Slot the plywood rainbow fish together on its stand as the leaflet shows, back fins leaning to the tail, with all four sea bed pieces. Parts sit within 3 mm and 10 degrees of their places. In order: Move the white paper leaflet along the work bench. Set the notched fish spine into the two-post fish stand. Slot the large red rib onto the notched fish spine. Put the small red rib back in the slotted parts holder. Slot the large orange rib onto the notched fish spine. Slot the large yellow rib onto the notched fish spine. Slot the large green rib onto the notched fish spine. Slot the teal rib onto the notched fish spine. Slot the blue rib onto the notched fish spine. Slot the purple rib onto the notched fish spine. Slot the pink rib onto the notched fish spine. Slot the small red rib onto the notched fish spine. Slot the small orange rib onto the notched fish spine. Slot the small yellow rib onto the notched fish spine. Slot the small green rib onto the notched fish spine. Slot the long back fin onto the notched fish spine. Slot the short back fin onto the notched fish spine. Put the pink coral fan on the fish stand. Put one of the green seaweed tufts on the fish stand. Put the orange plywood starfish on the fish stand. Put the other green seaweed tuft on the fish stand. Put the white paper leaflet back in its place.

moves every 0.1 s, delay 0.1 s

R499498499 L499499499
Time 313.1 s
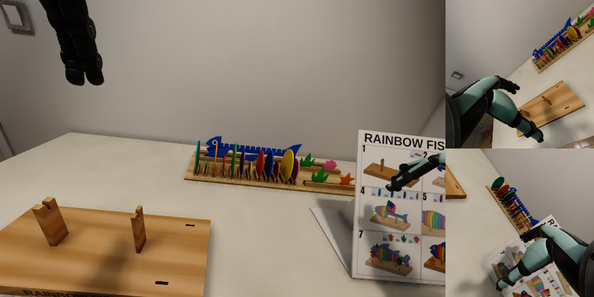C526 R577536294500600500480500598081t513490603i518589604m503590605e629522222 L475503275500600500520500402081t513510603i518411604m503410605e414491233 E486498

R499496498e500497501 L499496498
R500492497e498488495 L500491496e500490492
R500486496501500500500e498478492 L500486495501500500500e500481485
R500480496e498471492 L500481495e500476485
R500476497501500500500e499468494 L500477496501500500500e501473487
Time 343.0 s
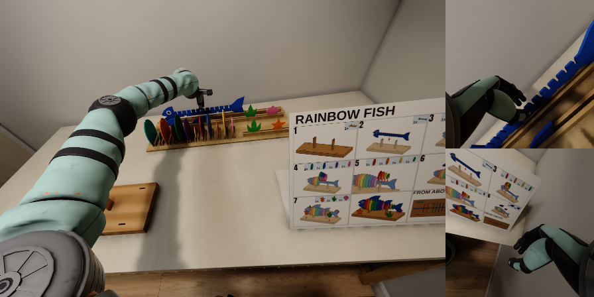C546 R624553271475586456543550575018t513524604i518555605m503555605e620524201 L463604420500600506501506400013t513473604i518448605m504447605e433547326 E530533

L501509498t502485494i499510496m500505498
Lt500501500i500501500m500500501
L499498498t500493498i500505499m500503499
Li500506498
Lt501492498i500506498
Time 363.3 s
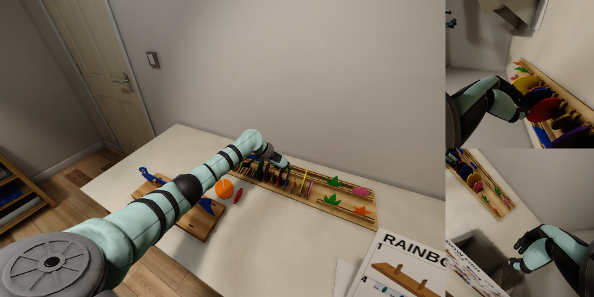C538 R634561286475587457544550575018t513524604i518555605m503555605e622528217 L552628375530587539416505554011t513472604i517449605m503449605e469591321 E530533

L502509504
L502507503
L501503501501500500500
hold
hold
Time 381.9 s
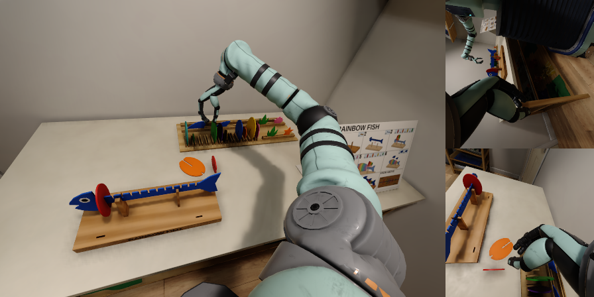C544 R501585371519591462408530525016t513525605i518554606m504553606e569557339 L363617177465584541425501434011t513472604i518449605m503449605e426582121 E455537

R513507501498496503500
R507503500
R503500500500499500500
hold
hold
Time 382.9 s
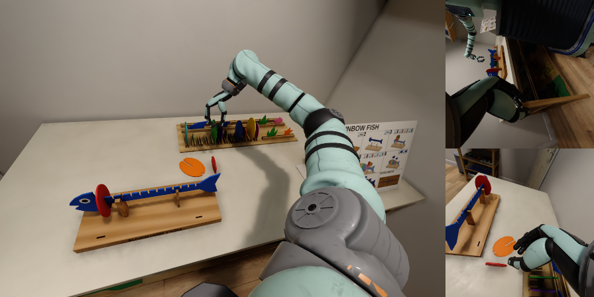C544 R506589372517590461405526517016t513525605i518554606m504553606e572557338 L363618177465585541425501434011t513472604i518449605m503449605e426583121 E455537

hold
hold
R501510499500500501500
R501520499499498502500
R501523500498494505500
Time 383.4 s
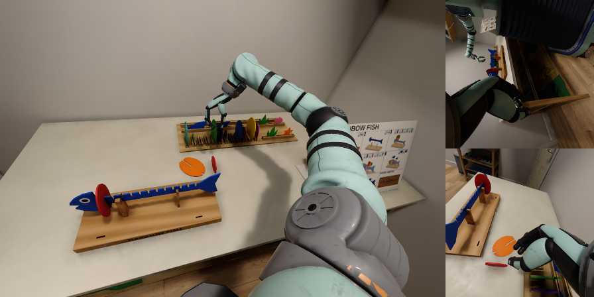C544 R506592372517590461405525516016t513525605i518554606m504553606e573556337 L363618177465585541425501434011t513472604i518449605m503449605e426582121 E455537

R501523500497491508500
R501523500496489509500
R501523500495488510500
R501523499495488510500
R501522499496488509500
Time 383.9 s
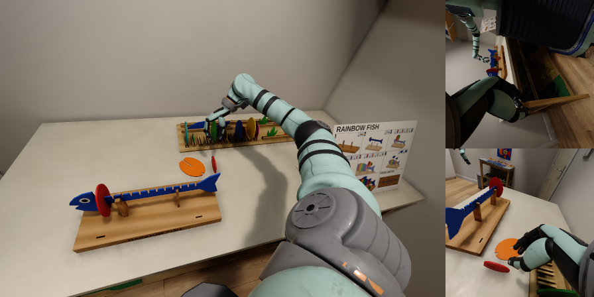C544 R506606372510589456401509496016t513525605i518554606m504553606e570567337 L363618177465585541425501434011t513472604i518449605m503449605e426582121 E455537

R501523500496489509500
R501524500497490509500
R501522499498493505500
R501518499
R501510499
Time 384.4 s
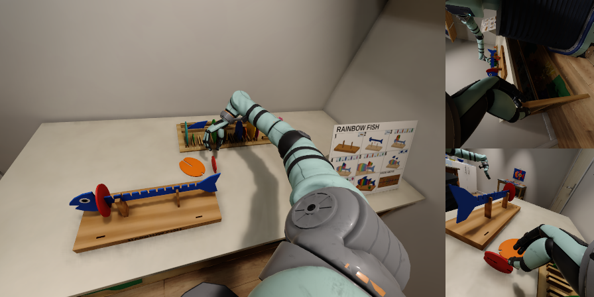C544 R506618372505588452402495480016t513525605i518554606m504553606e561576337 L363618177465585541425501434011t513472604i518449605m503449605e426582121 E455537

hold
hold
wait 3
R500499500
hold
R500498500
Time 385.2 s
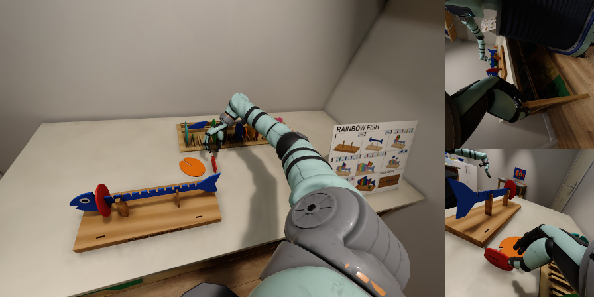C544 R506621372506588452402495479016t513525605i518554606m504553606e560577337 L363618177465585541425501434011t513472604i518449605m503449605e426582121 E455537

hold
hold
hold
R501505496500500501500
R501511494
R502511494500500501500
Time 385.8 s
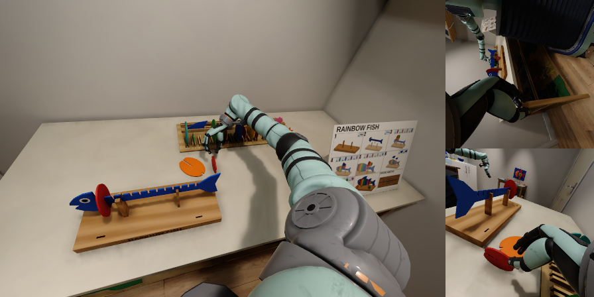C544 R505622372505588452402495479016t513525605i518554606m504553606e560578337 L363618177465585541425501434011t513472604i518449605m503449605e426582121 E455537

R502508494
R501507494
R501506495
hold
R501500499
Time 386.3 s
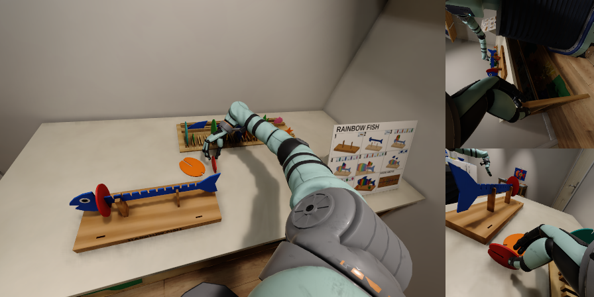C544 R506627369505588452402494479016t513525605i518554606m504553606e562581335 L363618177465585541425501434011t513472604i518449605m503449605e426582121 E455537

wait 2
Rt500504500i500496500m500497500
Rt500506500i500494500m500494500
Rt500506500i500493500
Rt500506500i500493500m500494500
Rt500506500i500493500m500494500
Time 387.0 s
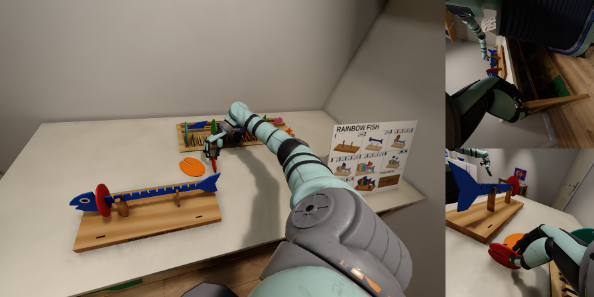C544 R506627369505588452402494479007t513530605i518549606m504549606e562582335 L363618177465585541425501434011t513472604i518449605m503449605e426582121 E455537

Rt500506499m500494499
Rt500504498i500496498m500499499
Rt500505497i500496498
Rt500506498i500498499
Rt501506498m500499499
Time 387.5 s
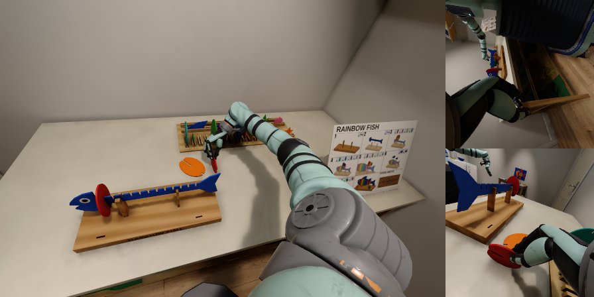C544 R506627369505588452402494479001t512531605i518543606m504546606e562582335 L363618177465585541425501434011t513472604i518449605m503449605e426582121 E455537

Ri500501500m500498499
hold
hold
R501497499
R501495499
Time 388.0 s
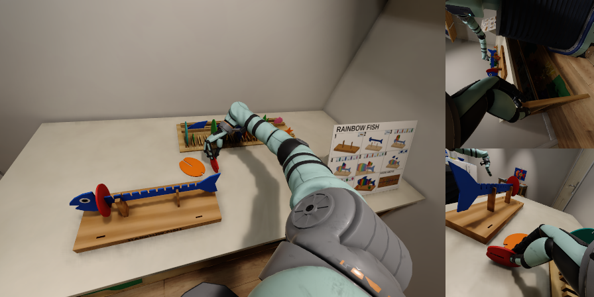C544 R506627369505588452402494479001t512531605i518543606m504546605e562582335 L363618177465585541425501434011t513472604i518449605m503449605e426582121 E455537

R501491499
R501487500
R501482500
R500479501501500500500
R495483508507501502500
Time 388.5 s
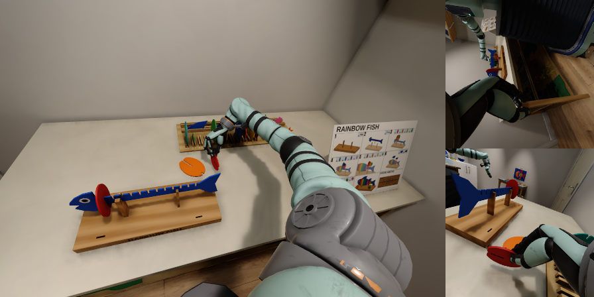C544 R506622369505588452402494479001t512531605i518543606m504546605e563579335 L363618177465585541425501434011t513472604i518449605m503449605e426582121 E455537

R491490516514502505500
R491493517521503507500
R492494514525504508500t503506498i500500499
R493494513527504509500
R494495513527504509500
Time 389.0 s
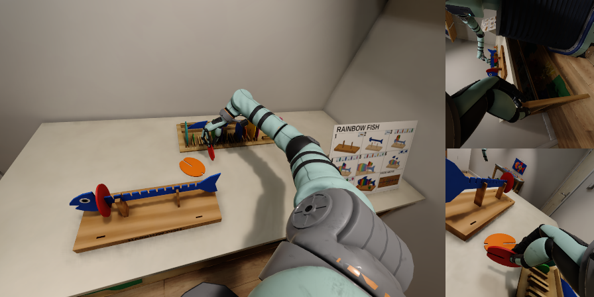C544 R501617377495598480402491481001t512531605i518543606m504546605e568579334 L363618177465585541425501434011t513472604i518449605m503449605e426582121 E455537

R493495512527504508500
R492496512527503508500
R493497513527503509500e511518485
R493497513527504509500
R492496513527504509500
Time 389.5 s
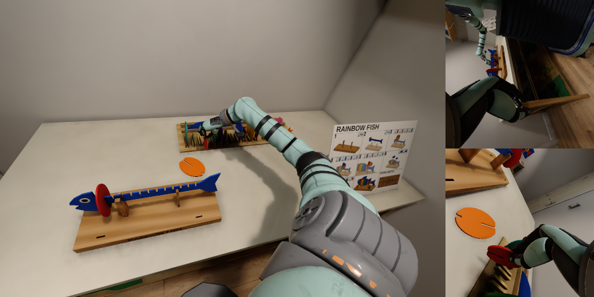C544 R497615386480593532403485482001t513530605i518543606m504546605e577586326 L363618177465585541425501434011t513472604i518449605m503449605e426582121 E455537

R492497513527504509500
R492498514527504509500
R492500514525504508500
R493506511517503505500
R495511508509502503500
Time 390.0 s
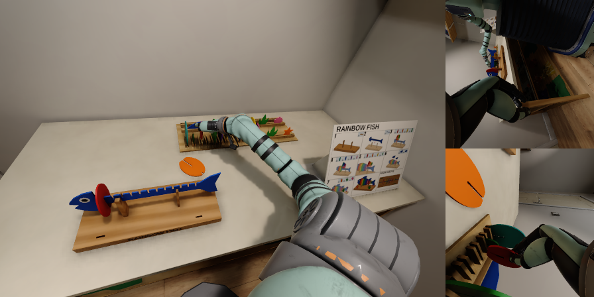C544 R492613395471561573404480480001t513530605i518543606m504546605e574601317 L363617177465585541425501434011t513472604i518449605m503449605e426582121 E455537

R498507505504501501500
hold
hold
hold
R501501499500497498500
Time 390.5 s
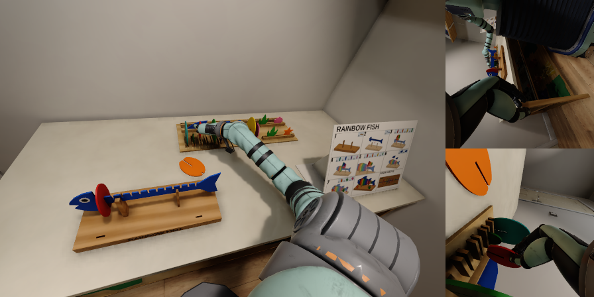C544 R490616398472554579404479480001t513531605i518543606m504546605e572604315 L363617177465584541425501434011t513472604i518449605m503449605e426582121 E455537

R501502499499495496500
R502502499499496497500
R501502499
R501501499500499499500
hold
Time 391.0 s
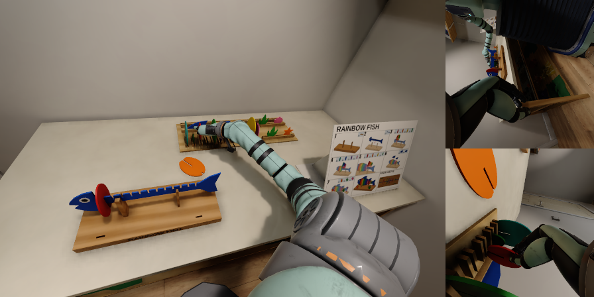C544 R490618398470556577405483475001t513531605i518543606m504546605e572602316 L363617177465585541425501434011t513472604i518449605m503449605e426582121 E455537

hold
R501498500
R501498500500500499500
hold
R501500499
hold
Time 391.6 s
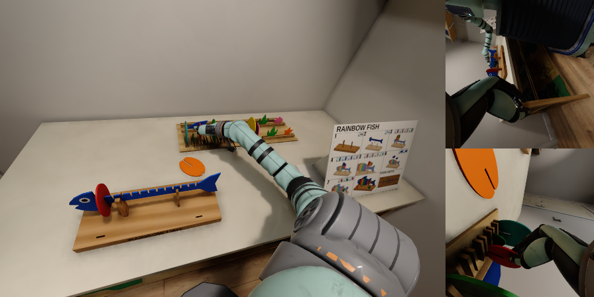C544 R491618398470557577405485474001t513531605i518543606m504546605e572602317 L363617177465585541425501434011t513472604i518449605m503449605e426582121 E455537

R501501500
R501502500
hold
R501500499
hold
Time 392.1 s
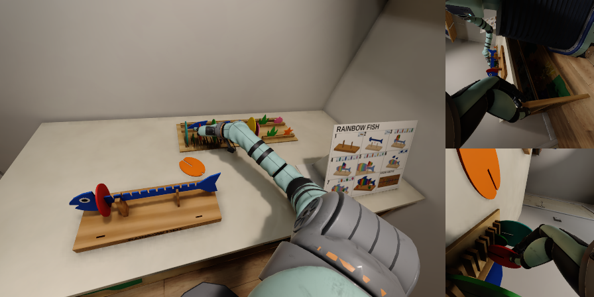C544 R491619398470557577405485474001t513531605i518543606m504546605e572602316 L363617177465585541425501434011t513472604i518449605m503449605e426582121 E455537

R501499500
hold
hold
R501499499500499500500
R501499499500497500500
R501500500500497499500
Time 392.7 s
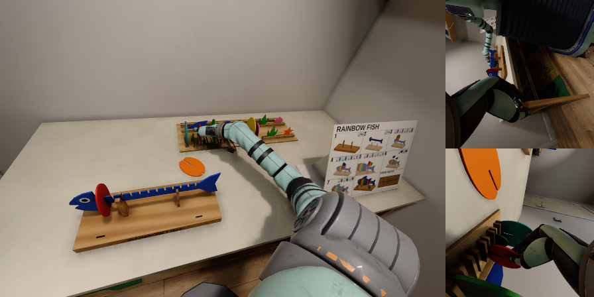C544 R491620398469557576405485473001t513531604i518543606m504546605e572602317 L363617177465585541425501434011t513472604i518449605m503449605e426582121 E455537

R501501500
R501503500t501506499i499499499m500499500
R501505499
R501504499
R501504499
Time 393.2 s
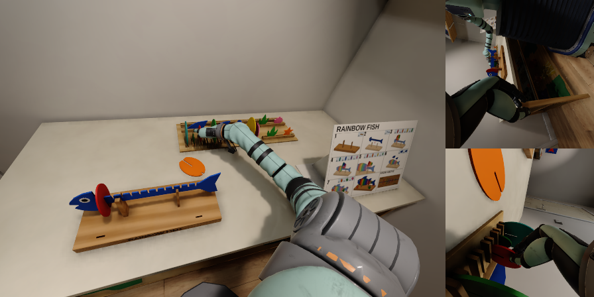C544 R491622398468557576405486471001t513531605i517543606m504546606e572602317 L363617177465585541425501434011t513472604i518449605m503449605e426582121 E455537

R501503497
R502503494
R502502494
R502502495
R502501497
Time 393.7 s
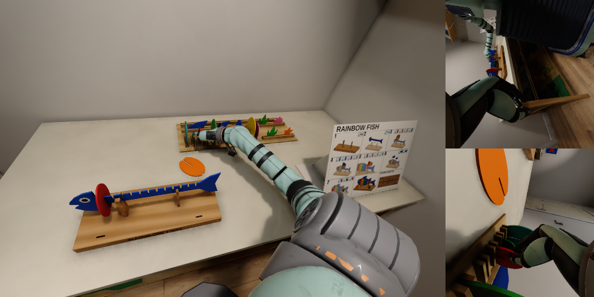C544 R491624396468557576405486471001t513531605i517543606m504546606e572604315 L363617177465584541425501434011t513472604i518449605m503449605e426582121 E455537

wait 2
Rt501505499
Rt500502500i501500500m500500499
Rt500499500i500501500m500501500
Rt500499500i500502501m500502500
Rt500498500i500503501m500503501
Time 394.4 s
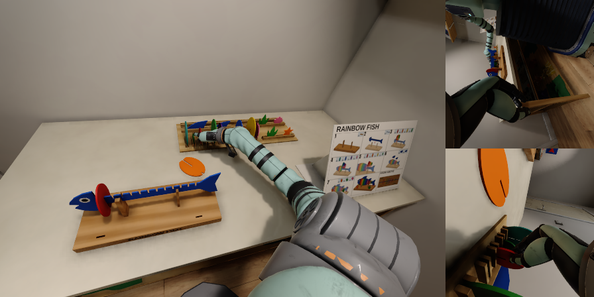C544 R491624395468557576405486471002t512530605i517543606m504546605e573604314 L363617177465584541425501434011t513472604i518449605m503449605e426582121 E455537

Rt501498500i500504501
Rt501495499i500508500m500505500
Ri500511500m500506499
Rt500497499i500511500
Rt500499500i500505499
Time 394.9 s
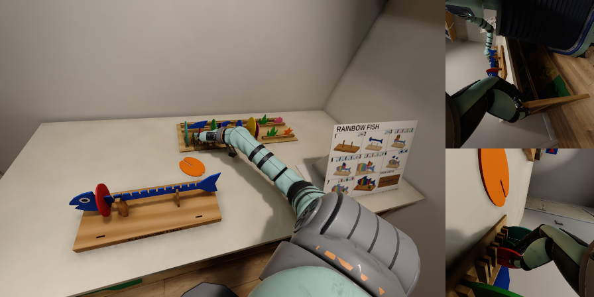C544 R491624395468557576405486471012t513525605i517549606m504551605e573604314 L363617177465585541425501434011t513472604i518449605m503449605e426582121 E455537

Rm500501500
hold
hold
hold
hold
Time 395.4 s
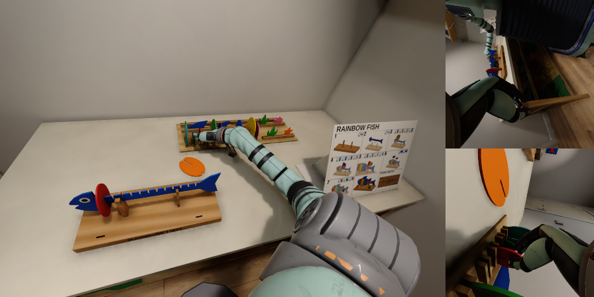C544 R491624395468557576405486471017t513524605i517554605m504554605e573604314 L363617177465585541425501434011t513472604i518449605m503449605e426582121 E455537

hold
R501498499
R501498498
R502497497
R504493493
R505491488500499500500
R504494481498498498500e510499494
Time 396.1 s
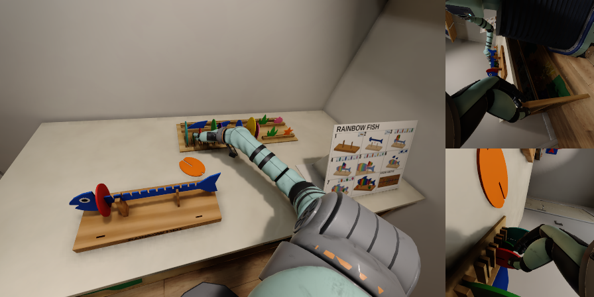C544 R492623394468557576405486471017t513524605i517554605m504554605e575604314 L363617177465585541425501434011t513472604i518449605m503449605e426582121 E455537

R501497476495497496500
R498500480491495494500
R497502486488493492500
R497504489486493491500
R497503490486493490500
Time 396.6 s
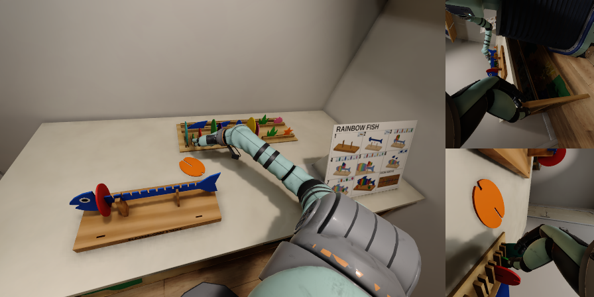C544 R492623383469569566407491465017t513524605i517554605m504554605e579599315 L363618177465584541425501434011t513472604i518449605m503449605e426582121 E455537

R497503490487493490500
R497503489487493491500
R497503489487492491500
R496503489487492490500
R496503489486493490500
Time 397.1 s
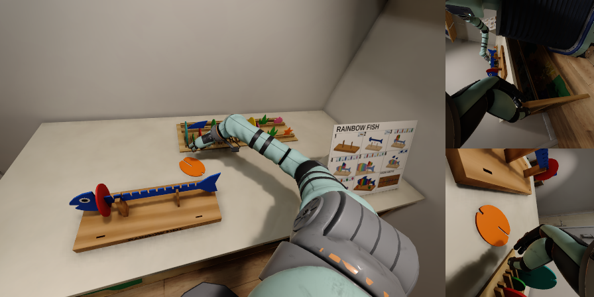C544 R490626377475586544410497456017t513524605i517554605m504554605e575590325 L363618177465584541425501434011t513472604i518449605m503449605e426582121 E455537

R496503489486493490500
R496504489487493490500
R496504489487493491500
R496504489487493491500
R496504489488493491500
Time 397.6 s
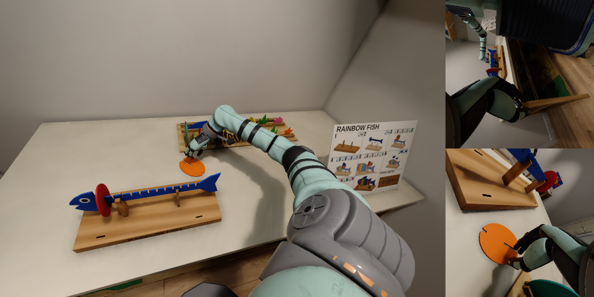C544 R488630370490598515418500443017t513524605i517554605m504554605e565585332 L363618177465585541425501434011t513472604i518449605m503449605e426582121 E455537

R496504488491495493500
R496504487495497496500
R498502491
R501500497499500500500
hold
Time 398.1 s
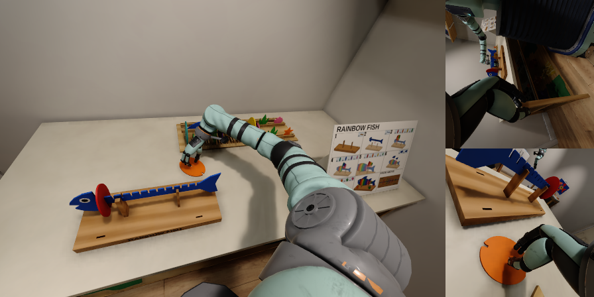C544 R486632364500600501423500436017t513524605i517554605m504554605e558584335 L363618177465585541425501434011t513472604i518449605m503449605e426582121 E455537

R501499500
hold
Rt500494501i501509501m500503501
Rt499476501i501528499m500518501
Rt499458494i500541493m500534498
Rt499454487i500543486m500546490
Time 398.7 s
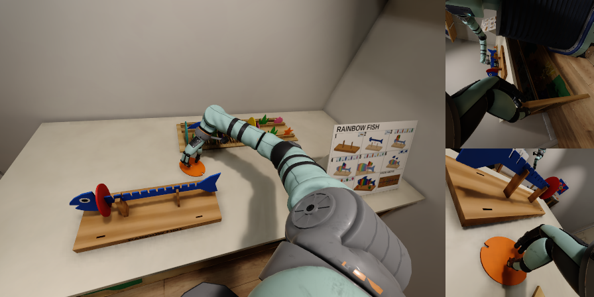C544 R486633364499600500423500437030t513518606i518563606m504558606e558584335 L363618177465584541425501434011t513472604i518449605m503449605e426582121 E455537

Rt500465483m500539486
Rt500481488i500518489
Rt501492493m500512492
Rt501497497
Rt501501501i500498502m500497503
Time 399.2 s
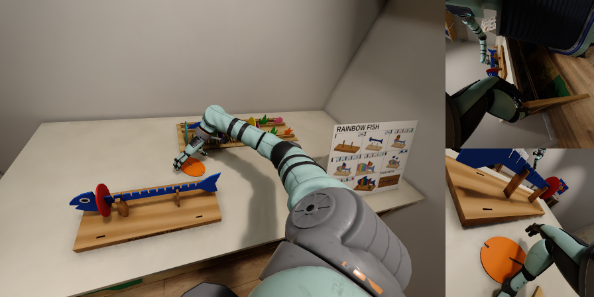C544 R486633364499600500423500437081t512470591i518608591m503608593e558584335 L363618177465585541425501434011t513472604i518449605m503449605e426582121 E455537

R500502499t500508506i500491507m500490508
R500506499t500511509i500489509m500488509
R501504500t500510507i500488508m500487508
Rt500507505i500489507m500494504
Rt500504502i500494504m500495503
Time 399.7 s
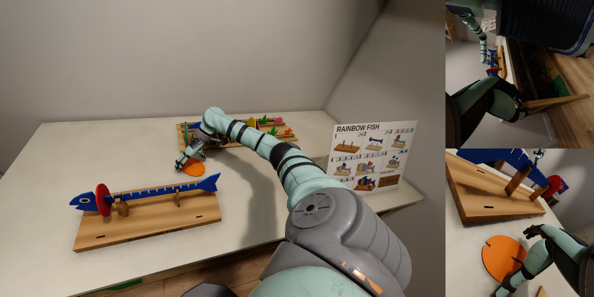C544 R486635364500600500423500437081t513479598i518599598m503598601e558585334 L363618177465585541425501434011t513472604i518449605m503449605e426582121 E455537

Rt500504502i500496502m500497502
R501499499t500504502m500499500
Rt500499499i500496502m500497501
Rt500496497i500500501m500499500
Rt500501500m500501500
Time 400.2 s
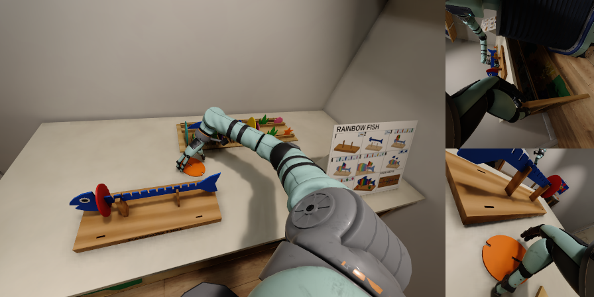C544 R486635364499600500423500437081t513485601i518592603m503593603e558585334 L363618177465585541425501434011t513472604i518449605m503449605e426582121 E455537

R500498499t500506502i500498500m500500499
R500499499t499500500i500500499m500501500
R500503499t500500501
R501506499t500500501i500501500m500500501
R501506500t500502501
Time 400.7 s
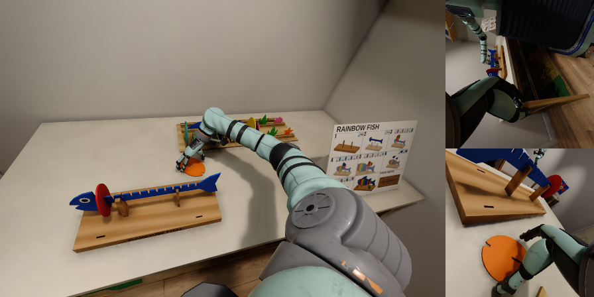C544 R486635363499600500423500437081t512485601i518588604m503593603e557586334 L363618177465584541425501434011t513472604i518449605m503449605e426582121 E455537

R501505500i500501499
R501503500t500501500i500502499
R501501499i500504498
R501501499i500503499
hold
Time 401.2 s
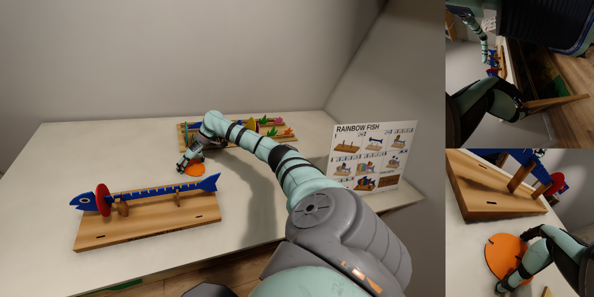C544 R486638364499600500423499437081t513487602i518590603m503593604e557587334 L363618177465584541425501434011t513472604i518449605m503449605e426582121 E455537

hold
R501500500t500504502i500494502m500495501
R501499499
Rt500505502
R501499500t500505502
Ri500494501
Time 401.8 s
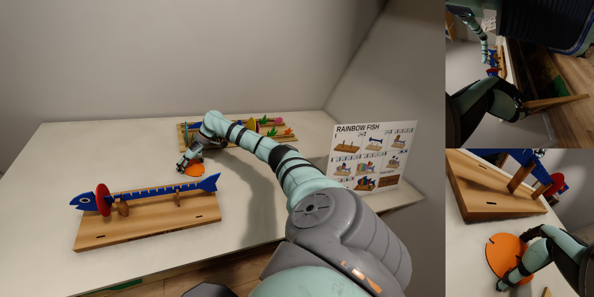C544 R486638363499600500423499437081t512490603i518587605m503591604e557587334 L363618177465585541425501434011t513472604i518449605m503449605e426582121 E455537

Rt500499500i500497501m500500501
R503499500t500501500i500496501m500501500
R510499502
R517500505500502500500t501505501m500499500
R522500506i500497501
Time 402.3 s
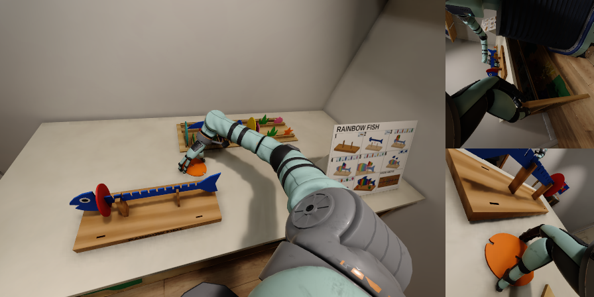C544 R488638364499600500422499437081t512489603i518585605m503591604e558587334 L363618177465585541425501434011t513472604i518449605m503449605e426582121 E455537

R524499505500502499500m500498501
R524499505500503499500i500496501
R524500504500503500500
R525500503500503500500
R525500502500503500500
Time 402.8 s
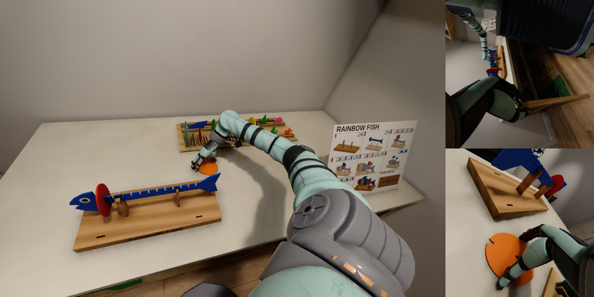C544 R501638367499600500419499441081t513491603i518585605m503591605e567585332 L363618177465584541425501434011t513472604i518449605m503449605e426582121 E455537

R525500501500503500500
R524500499500503500500
R524500497500503499500
R524500495500503499500
R524500493500504500500
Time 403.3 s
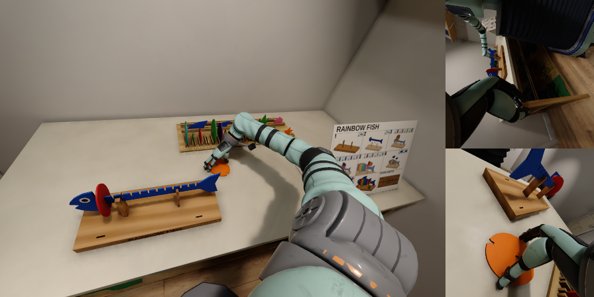C544 R513638366500600500416500446081t513491603i518585605m503591605e577582328 L363618177465584541425501434011t513472604i518449605m503449605e426582121 E455537

R523500491500504500500
R521500488500503500500
R520500485500504500500
R518500483500504500500
R516500481500504499500
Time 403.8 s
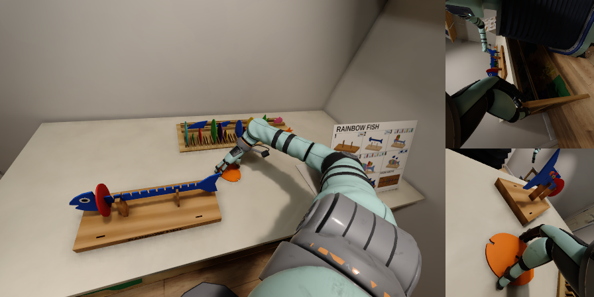C544 R524638361499600501412500452081t513491603i518585605m503590605e590578322 L363618177465584541425501434011t513472604i518449605m503449605e426582121 E455537

R514501479499504499500
R512501479499503500500
R510501480500502500500
R508501482500502500500
R505501488
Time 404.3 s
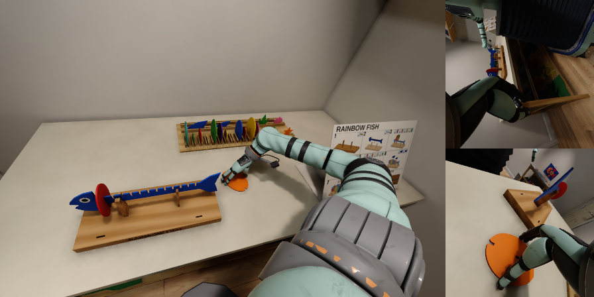C544 R531638350500600501409500458081t512491603i518585605m503590605e600574314 L363618177465584541425501434011t513472604i518449605m503449605e426582121 E455537

R502501495499501500500
hold
hold
Rt500501501i500498500
Rt500501500i499500500m499500500
Rt500499500i500501500m500501500
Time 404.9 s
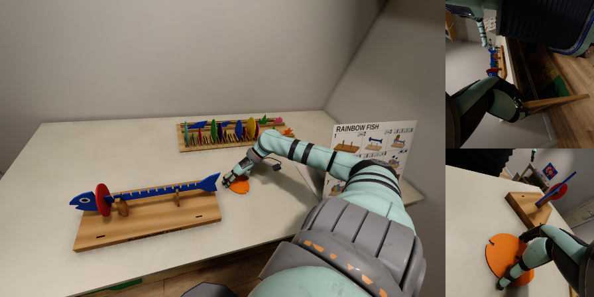C544 R531638348499600500409500459081t512491603i518585605m503590605e601574312 L363618177465585541425501434011t513472604i518449605m503449605e426582121 E455537

Ri500502500m500502499
Rt501498500i500502500m500503499
Rt500497499i500503499m500504498
Rt500496498m500506497
hold
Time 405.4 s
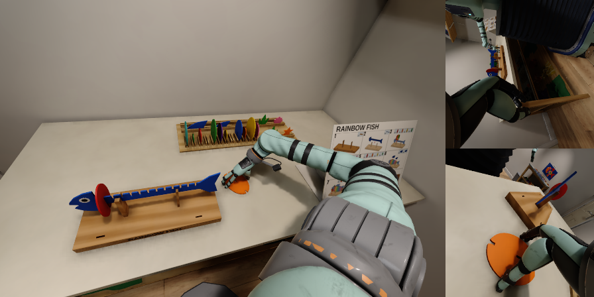C544 R531638348499600500409499459081t512488602i517588605m502593603e601574312 L363618177465585541425501434011t513472604i518449605m503449605e426582121 E455537

Rt500499499i500503499m500502499
Rm500498501
Rm500496502
Ri501502499
hold
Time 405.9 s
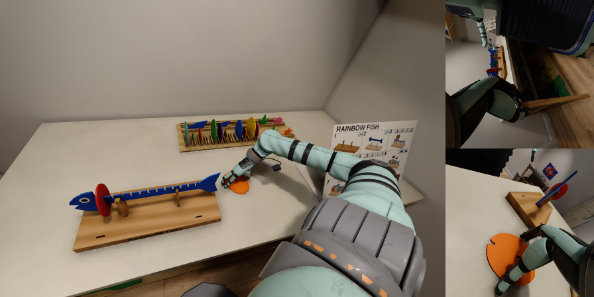C544 R531638348499600500409500459081t512486601i518590604m502594603e601574312 L363617177465584541425501434011t513472604i518449605m503449605e426582121 E455537

hold
hold
Ri500502499m500499501
R501498500i500503499
hold
R501497500i500503499
